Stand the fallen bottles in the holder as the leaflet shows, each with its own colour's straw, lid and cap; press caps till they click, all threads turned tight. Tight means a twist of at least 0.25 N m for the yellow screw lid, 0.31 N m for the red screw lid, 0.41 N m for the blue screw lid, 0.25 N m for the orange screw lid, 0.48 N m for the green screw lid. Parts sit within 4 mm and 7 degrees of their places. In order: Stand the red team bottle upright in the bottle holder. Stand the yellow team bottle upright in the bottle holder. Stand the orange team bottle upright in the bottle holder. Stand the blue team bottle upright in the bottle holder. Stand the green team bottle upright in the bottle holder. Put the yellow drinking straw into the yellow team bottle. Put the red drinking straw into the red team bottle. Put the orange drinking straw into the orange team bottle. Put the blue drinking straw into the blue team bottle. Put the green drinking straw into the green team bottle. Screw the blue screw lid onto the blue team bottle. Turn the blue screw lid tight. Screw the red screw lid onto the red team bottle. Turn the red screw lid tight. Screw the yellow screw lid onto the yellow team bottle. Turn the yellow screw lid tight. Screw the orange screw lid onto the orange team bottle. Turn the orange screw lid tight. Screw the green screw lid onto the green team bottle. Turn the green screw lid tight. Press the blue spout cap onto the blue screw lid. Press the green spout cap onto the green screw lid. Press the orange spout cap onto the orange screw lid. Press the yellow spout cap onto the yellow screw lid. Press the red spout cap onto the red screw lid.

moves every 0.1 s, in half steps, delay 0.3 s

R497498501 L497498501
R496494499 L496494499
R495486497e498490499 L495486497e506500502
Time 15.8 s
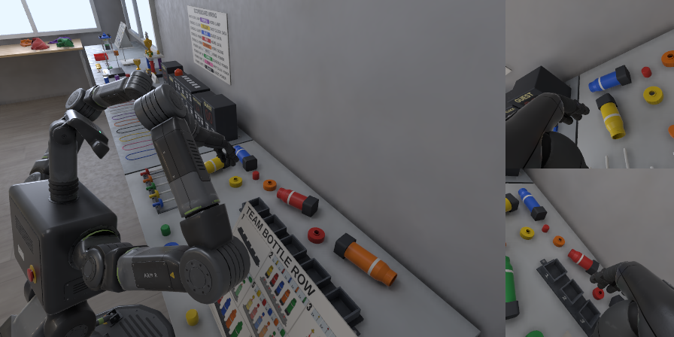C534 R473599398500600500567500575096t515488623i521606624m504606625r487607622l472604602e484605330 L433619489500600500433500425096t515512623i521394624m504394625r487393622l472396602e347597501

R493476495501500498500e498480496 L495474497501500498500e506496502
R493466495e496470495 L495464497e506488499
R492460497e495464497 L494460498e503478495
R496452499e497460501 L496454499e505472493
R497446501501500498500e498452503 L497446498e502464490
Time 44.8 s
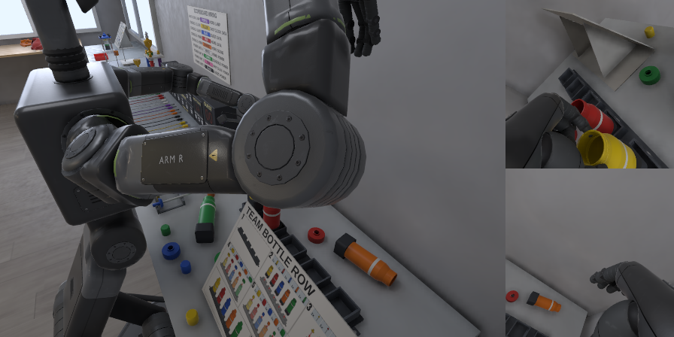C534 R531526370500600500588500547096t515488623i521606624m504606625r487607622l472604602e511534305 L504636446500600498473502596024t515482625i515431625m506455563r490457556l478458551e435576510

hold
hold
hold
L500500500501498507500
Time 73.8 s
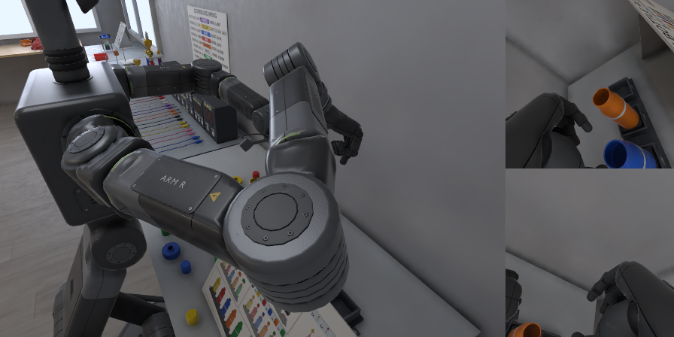C534 R542581376502600496595499530028t515517624i515576625m506544574r490541566l479539560e508549294 L529625400505600502433502574029t515484625i515423625m507456574r490460566l479461560e465566480

L486492504 B465528501
B457534501
B451538501
B450540500
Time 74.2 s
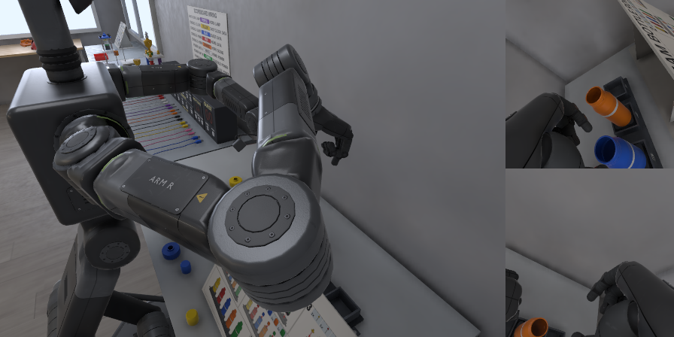C534 R535582377502600496595499530028t515517624i515576625m506544574r490541566l479539560e502549295 L522625401504600502433502574029t515484625i515423625m507456574r490460566l479461560e458566481

B450540501
B454536501
B460531501
B469525500
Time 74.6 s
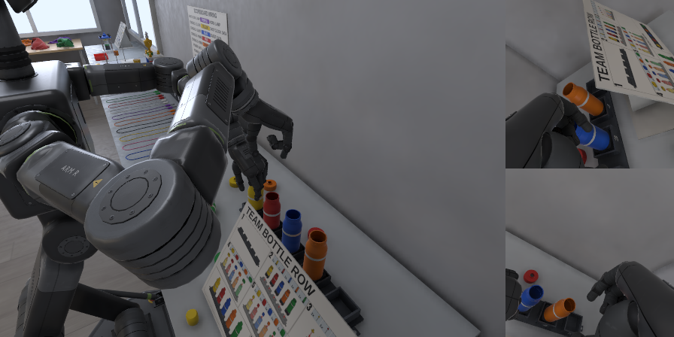C534 R508581382503600496595499530028t515517624i515576625m506544574r490541566l479539560e478549299 L495624406505600502433502574029t515484625i515423625m507456574r490460566l479461560e434566486

B479517500
B490507500
hold
hold
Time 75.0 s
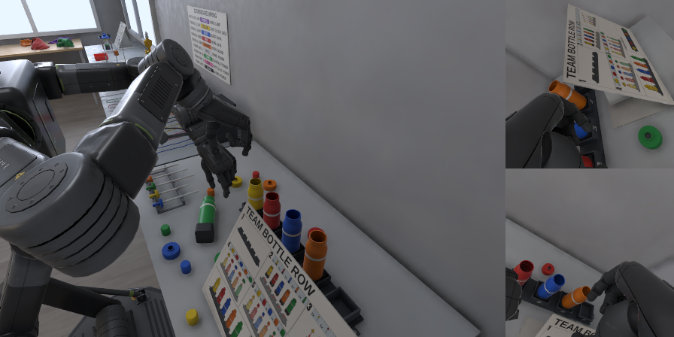C534 R488581386503600496595499530028t515517624i515576625m506544574r490541566l479539560e457549303 L476624409505600502433502574029t515484625i515423625m507456574r490460566l479461560e413566489

hold
hold
hold
R490494501t500498500i500503500 L476486535500494500500
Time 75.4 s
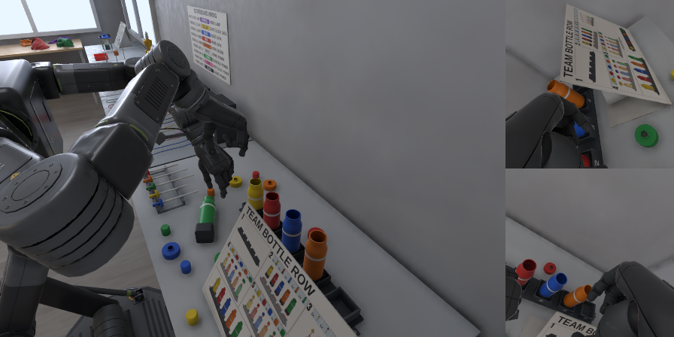C534 R489582386502600496595499530028t515517624i515576625m506544574r490541566l479539560e454549303 L476625409505600502433502574029t515484625i515423625m507456574r490460566l479461560e410566489

Rt500492500i500508500 L467478569500486500500
Rt500490500i500511500 L457468604500478500500
R496504507t500492500i500508500 L448464615497474501500e428474593
R486524529497502501500 L443460624497470501500e420466591
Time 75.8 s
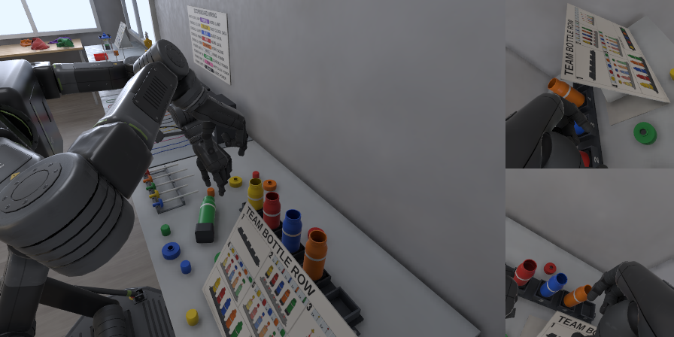C534 R488581386503600496595499530030t515516624i515578625m506544574r490541566l479539560e454549303 L473623413505600502431502572029t515484625i515423625m507456574r490460566l479461560e409566491

R475550555496504503500 L442460623499466502500
R465578577494506503500 L442464623498464504500
R461582588494508503500 L443458624498464504500
R457592595491508504500 L445462625498462504500
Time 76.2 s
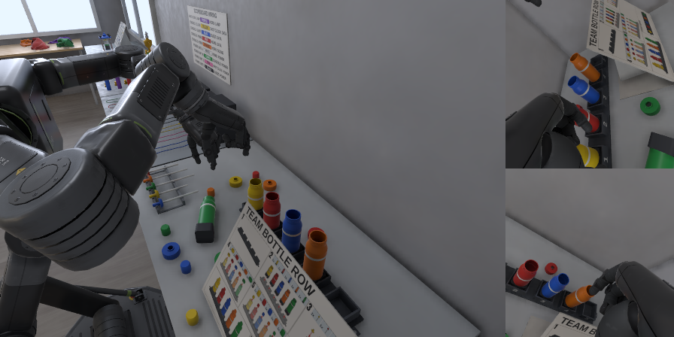C534 R487584389502600495596500529044t515507624i515587625m506544574r490541566l479539560e455548305 L464617436505600501419503558029t515484625i515423625m507456574r490460566l479461560e396561509

R459594596490510506500e549516627 L445462625498462504500e395476554
R459594596490510506500 L444460622499462502500
R457594595490510506500 L442460623501464503500
R457596595492510507500 L443462621501464503500
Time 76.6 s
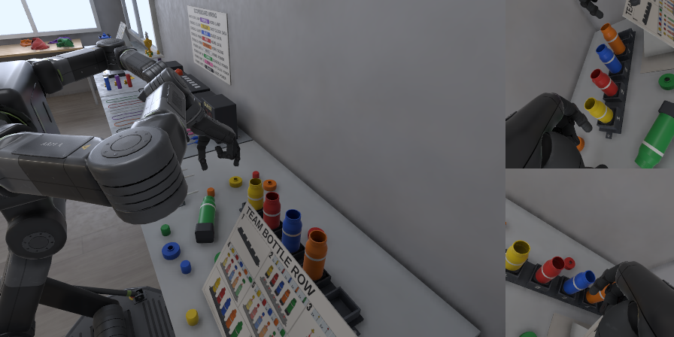C534 R480602406498599490597504524044t515507624i515587625m506544574r490541566l479539560e466551323 L453610460503600501407503536029t515484625i515423625m507456574r490460566l479461560e376557524

R458594593492510507500 L445462621499468502500
R460594594490510506500 L448464611499472502500e407490511
R461594593490510506500 L455468599499476502500
R461596593490510506500 L461472584499482502500
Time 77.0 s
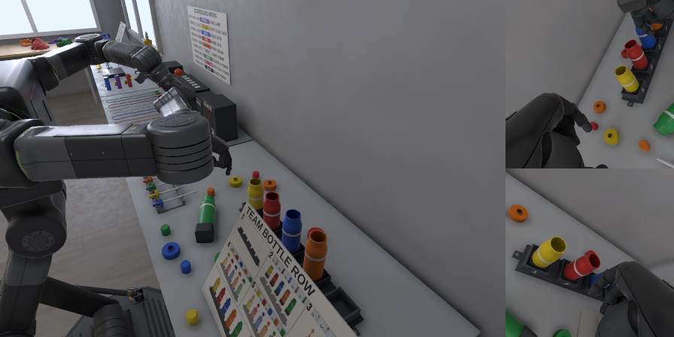C534 R472621425492598483598510517044t515507624i515587625m506544574r490541566l479539560e472557350 L443602485502600501401502512029t515484625i515423625m507456574r490460566l479461560e355554531

R461594588493508505500 L469476565499486502500
R465590581495508504500 L482486538
R471582569495506504500 L493492512
R481574547496504503500 L499496497502500501500
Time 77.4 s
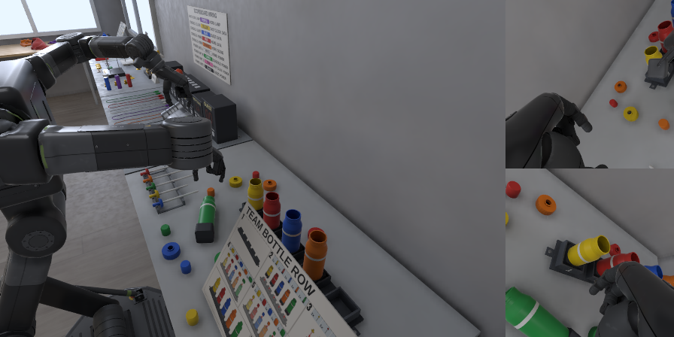C534 R464640444487596476598516509044t515507624i515587625m506544574r490541566l479539560e469569376 L434597504501600499400501497029t515484625i515423625m507456574r490460566l479461560e338553533

R488566530497502501500 L501496494
R494540511500502500500
R497514501
hold
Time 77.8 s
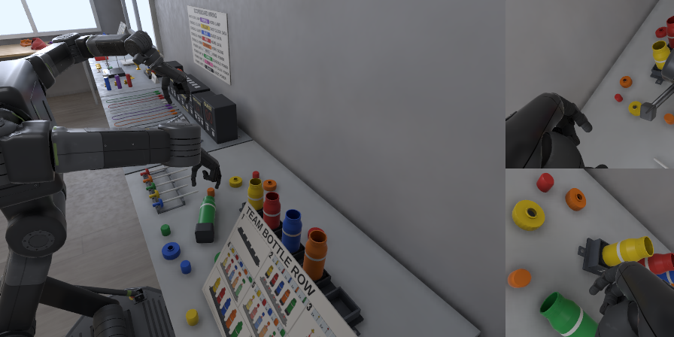C534 R458656456483595473598519504044t515507624i515587625m506544574r490541566l479539560e459580393 L433595508501600500400500494029t515484625i515423625m507456574r490460566l479461560e334554533

hold
R501498498
hold
hold
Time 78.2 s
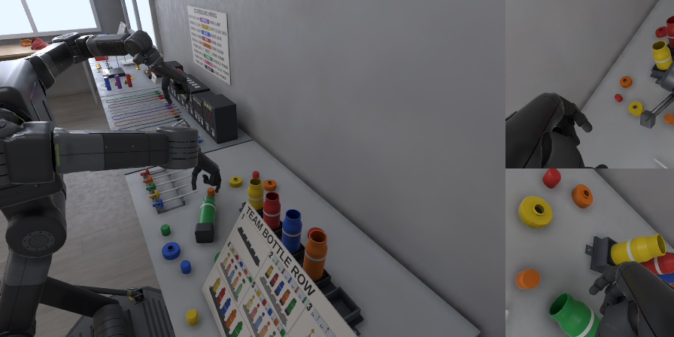C534 R458660457483595473598519504044t515507624i515587625m506544574r490541566l479539560e457583396 L433595507500600500400500494029t515484625i515423625m507456574r490460566l479461560e335554533

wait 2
R500496496 L501498494
hold
L501498494
hold
